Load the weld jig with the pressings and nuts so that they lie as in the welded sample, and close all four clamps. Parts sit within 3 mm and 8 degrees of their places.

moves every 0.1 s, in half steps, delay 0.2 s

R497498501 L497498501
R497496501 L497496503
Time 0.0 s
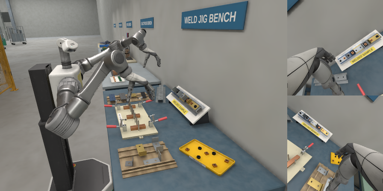C521 R491584467500600500596500527103t509490633i525612635m507613635r489613631e413588417 L512573610500600500404500473104t509510633i525388635m506387635r489387631e434543670

R497488501e500488500 L497490503e503492497
R495478502e500478500 L497478503e503482497
R495468502e500468500 L496468501e503472497
R495460502e502460501 L496460501e503464497
R497450501e502452501 L497452501e503458497
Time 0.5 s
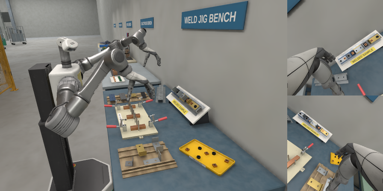C521 R491582467500600500596500527103t509490633i525612635m507613635r489613631e413586417 L513570610500600500404500473104t509510633i525388635m507387635r489387631e434541669

R497444501e502446501 L497446503e502452494
R497444501e502446501 L497446503e502454494
R497450501e502450501 L497450501e502456494
R497454501e502454501 L496454501e503460497
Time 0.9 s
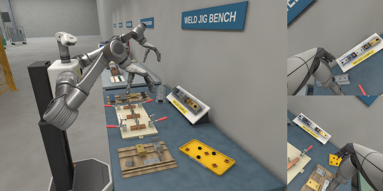C521 R491572467500600500596500527103t509490633i525612635m507613635r489613631e413577417 L512561610500600500404500473104t509510633i525388635m507387635r489387631e434532669

R497456503e502456501 L496456501e503460497
R497456503e500458500 L497458501e503460497
R495456502e500456500 L497456501e503460497
R496454501e500454500 L495454502e503458497
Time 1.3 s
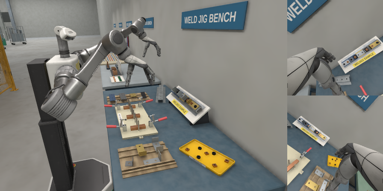C521 R491563467500600500596500527103t509490633i525612635m507613635r489613631e413567417 L512551610500600500404500473104t509510633i525388635m506387635r489387631e434523669

R496454501e500454500 L495456502e503458497
R497454501e502454501 L497456503e503458497
R497454503e502452501 L497454501e503458497
R497452503e500452500 L497452501e503456497
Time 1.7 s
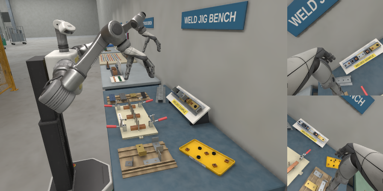C521 R491553467500600500596500527103t509490633i525612635m507613635r489613631e413558417 L512542610500600500404500473104t509510633i525388635m506387635r489387631e434513669

R496450501e500450500 L497450501e503454497
R496450501e500450500 L495450502e503456497
R497450503e502450501 L495452502e503456497
R497450503e502450501 L497452503e503456497
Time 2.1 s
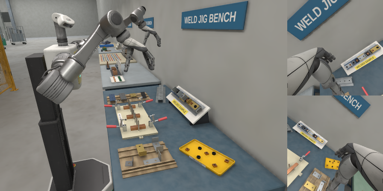C521 R491544467500600500596500527103t509490633i525612635m507613635r489613631e413548417 L513532610500600500404500473104t509510633i525388635m507387635r489387631e434504669

R497454501e500452500 L497454501e503456497
R496452501e500452500 L497452501e503456497
R495452502e502452501 L496452501e503456497
R495454502e500454500 L495454502e503456497
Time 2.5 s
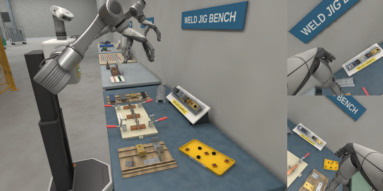C521 R491534467500600500596500527103t509490633i525612635m507613635r489613631e413538417 L512522610500600500404500473104t509510633i525388635m506387635r489387631e434494669

R497460501e500458500 L495462502e503460499
R497468501e500464500 L497470503e504468499
R497478503e500476500 L497480503e503480499
L497488501
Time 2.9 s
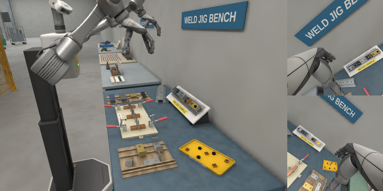C521 R491525467500600500596500527103t509490633i525612635m507613635r489613631e413529417 L512513610500600500404500473104t509510633i525388635m506387635r489387631e434484669

hold
hold
hold
L495498502
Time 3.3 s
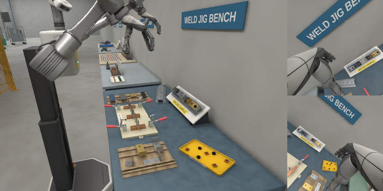C521 R491523467500600500596500527103t509490633i525612635m507613635r489613631e413527417 L513511610500600500404500473104t509510633i525388635m507387635r489387631e434481669

hold
B502505500
B506516499
L497498508 B510529497
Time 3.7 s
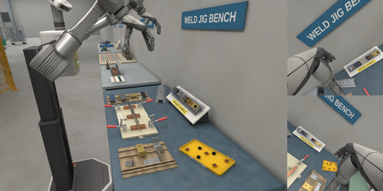C521 R491523467500600500596500527103t509490633i525612635m507613635r489613631e413527417 L512511610500600500404500473104t509510633i525388635m507387635r489387631e434481669

B515541496
B518550496
B521556496
B522559496
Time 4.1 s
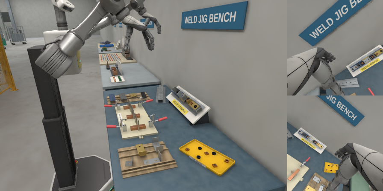C521 R491523479500600500597500526103t509490633i525612635m507613635r489613631e413526428 L514511623500600500403500474104t509510633i525388635m507387635r489387631e435482681

B521559496
B519555496
B517548496
B514538497
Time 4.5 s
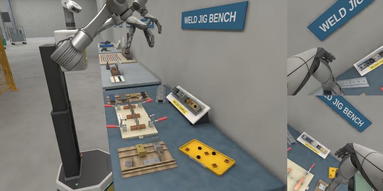C521 R493522505500600500597500525103t509490633i525612635m507613635r489613631e413527453 L517511648500600500403500475104t509510633i525388635m506387635r489387631e439481705

B510526498
B505512499
hold
hold
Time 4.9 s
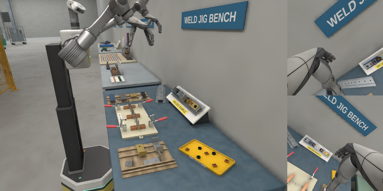C521 R493522520500600499597500524103t509490633i525612635m507613635r489613631e414527470 L519511663500600500403500476104t509510633i525388635m506387635r489387631e442481722

hold
hold
hold
hold
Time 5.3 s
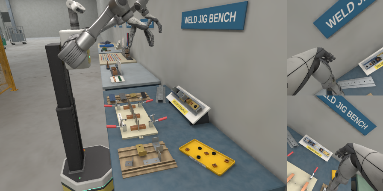C521 R493523517500600500597500524103t509490633i525612635m507613635r489613631e414527470 L519511659500600501403500476104t509510633i525388635m507387635r489387631e442481722

hold
hold
hold
hold
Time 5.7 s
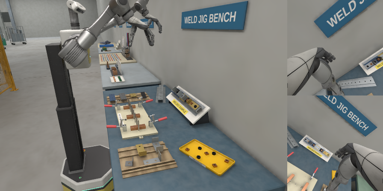C521 R494522519500600500597500524103t509490633i525612635m507613635r489613631e414527470 L519511662500600500403500476104t509510633i525388635m506387635r489387631e442481723

hold
Lr500505501
Lr499529498
Li501500500r499563474
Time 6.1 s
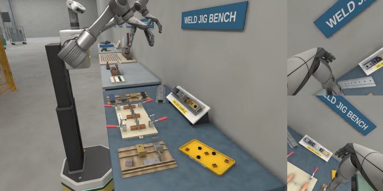C521 R493523518500600500597500524103t509490633i525612635m507613635r489613631e414527470 L519511661500600500403500476104t509510633i525388635m506387635r489387631e442481722

Lr501561447
Lr505534447
Lr502507469
Lr500502491
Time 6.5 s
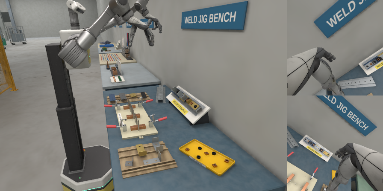C521 R493522519500600500597500524103t509490633i525612635m507613635r489613631e414527470 L519511661500600500403500476104t509510633i526388635m506387635r490455593e442481723

Lr500501495
hold
Rr500495501
Rr499471498
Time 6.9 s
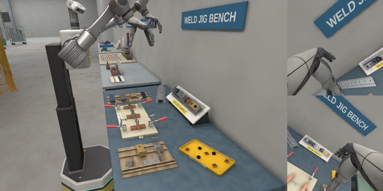C521 R493522518500600500597500524103t509490633i525612635m507613635r489613631e414527470 L519511661500600500403500476104t509510633i526388635m506387635r490457573e442481723

Ri501500500r499437474
Rr501439447
Rr505466447
Rr502494469
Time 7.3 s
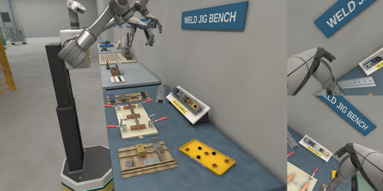C521 R493522518500600500597500524103t509490633i525612635m507613635r483562618e414527470 L519511661500600500403500476104t509510633i526388635m506387635r489457571e442481723

Rr499499491
Rr500499495
hold
L499500497496500499500
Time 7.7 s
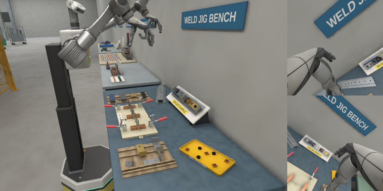C521 R493522519500600500597500524103t509490633i526612635m507613635r489544575e414527470 L519511661500600500403500476104t509510633i526388635m506387635r489457571e442481722

L500502489490498498500
L503506480480496497500e504510499
L507508469472494496500e504512501
L511508459461490496500e508518501
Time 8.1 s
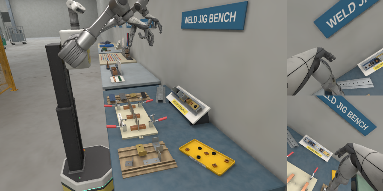C521 R493522518500600500597500524103t509490633i526612635m507613635r489543571e414527470 L520511659500600495403499475104t509510633i526388635m507387635r489457571e442482723

L512506449450488497500e509524505
L514504439441486498500e509528505
L513498435431482503500e508534507
L515488431420476505500e507538511
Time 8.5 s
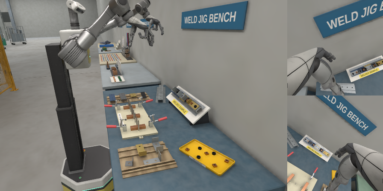C521 R493522518500600500597500524103t509490633i526612635m507613635r489543571e414527470 L523513648504594466405493469104t509510633i526388635m506387635r489457571e443485724

L518476434411472510500e506540513
L520464439402470518500e506544513
L526452452393466525500e506550513
L532440469385462530500e505558515
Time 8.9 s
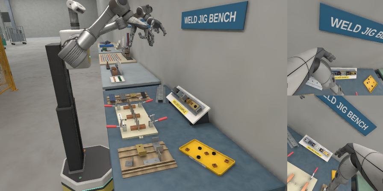C521 R493522518500600500597500524103t509490633i526612635m507613635r489543571e414527470 L527509631509561421413467464104t509510633i526388635m506387635r489457571e444491726

L539434493377460538500e506558513
L546434521371462545500e503558514
L556438552365462549500e501562515
L564450583359462553500e499564515
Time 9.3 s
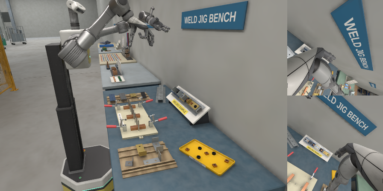C521 R493522518500600500597500524103t509490633i526612635m507613635r489543571e414527470 L536493625529489405434425489104t509510633i526388635m506387635r489457571e445501728

L568468612354462556500e500568513
Re502494501 L568494640351464554500e498570512
L542498600365472538500e505552498
L501488522392484516500e518524475
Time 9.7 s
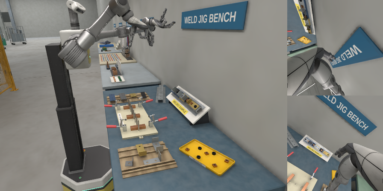C521 R493522518500600500597500524103t509490633i526612635m507613635r489543571e414527470 L552482646566435462461427556104t509510633i526388635m506387635r489457571e444512732

L484482479407492509500e528516459
L508500507399494525500e526542456
L537538550392494546500e525574456
L551582572390492556500e514588461
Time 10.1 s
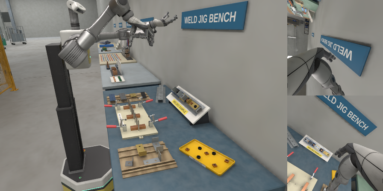C521 R493522518500600500597500524103t509490633i526612635m507613635r489543571e414527470 L556481655578441520462480591104t509510633i526388635m506387635r489457571e446518729

L552620598393486559500e505588470
L546660638398474563500e492586487
L529690660404466565500e480584501
L508710658410462567500e478574507
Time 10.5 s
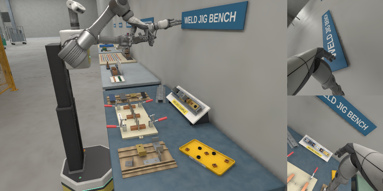C521 R494522519500600500597500524103t509490633i526612635m507613635r489543571e414527470 L567503673587507549452533581104t509510633i526388635m506387635r489457571e449533723

L507722639417462570500e479564499
L499728621423460570500m499494503
L519512505497498503500t501496501i499504500m499491502 B500500500
Li499502499m498486501
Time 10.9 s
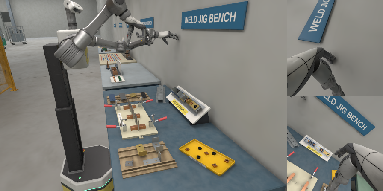C521 R491522518501600500597499524103t509490633i526612635m507613635r489543571e414526470 L564534693571556544430547554099t509510633i527390636m508401635r489457571e443549726

L518512509500494506500i499503499m498485501
Lm499481501
Lm500478501
Li500500501m500476500
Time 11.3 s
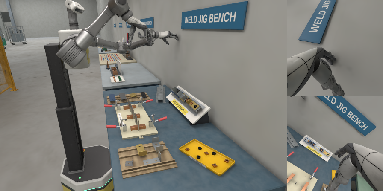C521 R492522518500600500597500524103t509490633i526612635m507613635r489543571e414526470 L565534693572555542431548554092t509506634i526393635m506403635r489457571e442550727

Li500499501m500474500
Lm500472499
Rt500503501i500499500m500499500 L517510512i500501500m500486501
R509508510t501506501i500495501m500496500 L502512507t501497500i500505500m500501501
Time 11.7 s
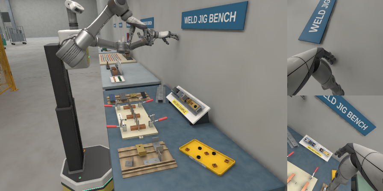C521 R492522518500600500597500524103t509490633i526612635m507613635r489543571e414526470 L564534693571555543430548554093t509506634i526393636m506402635r489457571e442550727

R511518521t501509500i500492500m500492500 L480514501t501493500i500508500m500507500
R514530539500502500500t502510500i500491500m500490500 L453520496498496506500t502491500i500509500m500511500
R510542555500504500500t502510500i500490500m500489500 L424520492498496506500t502490500i500510500m500510500
R505552568501506498500t502510500i500490500m500490500 L418534496496496511500t502490500i500510500m500503500
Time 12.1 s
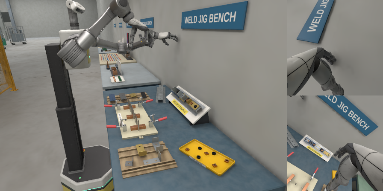C521 R495525521499600500597501524091t510498634i526605636m506607635r489543571e414526470 L563537693569557544429546553083t510501634i526399636m507405636r489457571e441551728

R508562577501506498500t502510500i500489500m500489500 L436554507494494517500t502490500i500504500m500502500
R519570583501506498500t501504500i500491500m500490500 L463578521490492522500t501497500i500504500
R526574586501506498500t500507500i500497500m500496500r500500499 L487594531486490527500t501497500i500503500e486520503
R526570580501506498500t500499500r500501500e538438518 L496598535484490526500t500496500m500503499e491516501
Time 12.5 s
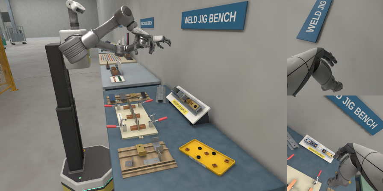C521 R498537535499600499598501520066t512510634i526592636m506593635r489543571e416522471 L548547693563564544423542549063t512489634i526409636m506411636r489457571e435558733

R521564571503506499500t500502500i500498500m500498500e560504522 L496590535485490524500t500501500i500500499m500500499
R516562572503504497500t500508499i500495499m500495499e582574527 L493586531485490524500t500499500i500501500
R516566578503504497500t502525497i499487499m500487498r500500497 L492590533483490524500
R519568582503506499500t500501500i500501500m501500500r500499500 L494596534481490523500
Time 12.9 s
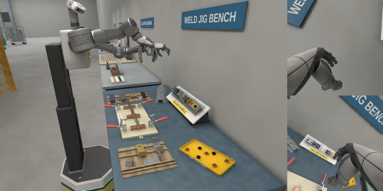C521 R504552551499600499599501515060t512512634i526589636m506589635r489544571e424512474 L547568700546579540413531539059t512487634i525412635m506413635r489457571e431562734

R522570587501506498500t499493501i500504501m500503501 L495600538480488525500t500499500
R521570589499506497500m500506501r500500502 L495602543480488525500
R522570587 L495600543479490522500
R521570584500504500500 L492602540477490522500
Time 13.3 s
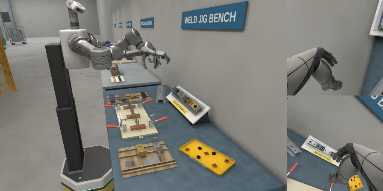C521 R508567568499600500599501511053t513517634i525587636m507587635r489543571e443534484 L546589707528591532406519528058t512487634i525413636m506412635r489457571e429567732

R519572582500506500500 L493600538477488522500
R520572580501506498500 L493600538478488520500
R522570580501506498500 L495600538476490519500
R522570580501506498500 L493602536477492515500
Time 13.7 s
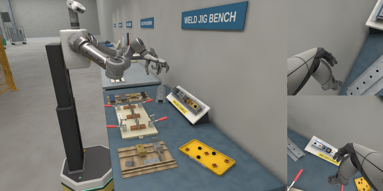C521 R514582586499600500600501507057t513514634i525588636m507588635r489544572e456552500 L545612715510598518402507518058t513486634i525413636m506412635r489457571e429570730

R521572582501506498500 L495602532483492513500
R521572582501506498500 L494598523486492510500
R522572580501506498500e522542585 L495584513
R523572578501506498500e519536583 L496568505497498501500
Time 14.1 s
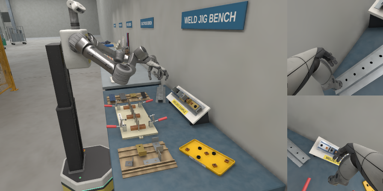C521 R519598603499600499600501503057t513514634i525588636m507588635r489544572e463565518 L544635721498600503401497511058t513486634i525413636m506412635r489457571e431572724

R523572578501506498500e514536586 L496546501
R523570578503506499500e508534588 L496524499
R523572578503506499500e506530589 L494510498
R523572578501506498500 L494500498
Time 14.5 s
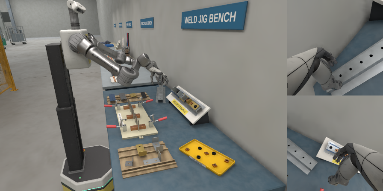C521 R524613620499600499600501499057t513514634i525588636m507588635r489544572e467573535 L544648723496600500401496510058t513486634i525413636m506412635r489457571e436572716

R524572579501506498500
R524572579501506498500
R524572575503506499500
R522568570503506499500
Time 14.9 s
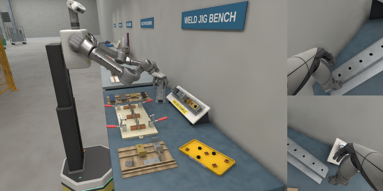C521 R529628638499600499600501495057t513514634i525588636m507588635r489544572e468579555 L544649723496600500401496510058t513486634i525413636m506412635r489457571e437572714

R519562560503506499500e491502590
R514554543501506498500e490498575
R510540525
R505528510
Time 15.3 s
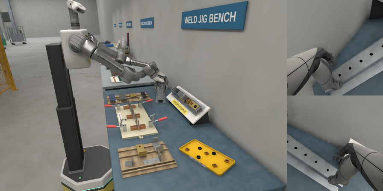C521 R534642653499600499600501491057t513514634i525588636m507588635r489544572e466581575 L544649723496600500401496510058t513486634i525413636m506412635r489457571e437573714

R503512499
hold
hold
hold
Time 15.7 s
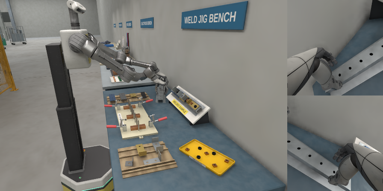C521 R535647656499600499599501490057t513514634i525588636m507588635r489544572e465581582 L544649723496600500401496510058t513486634i525413636m506412635r489457571e437573714

R499500497
hold
hold
hold
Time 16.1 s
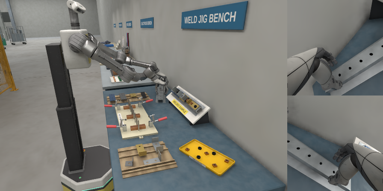C521 R535648656499600499599500490057t513514634i525588636m507588635r489544572e464581582 L544649723496600500401496510058t513486634i525413636m506412635r489457571e437573714

hold
hold
hold
R497496497
hold
R497496497
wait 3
L494496498
hold
hold
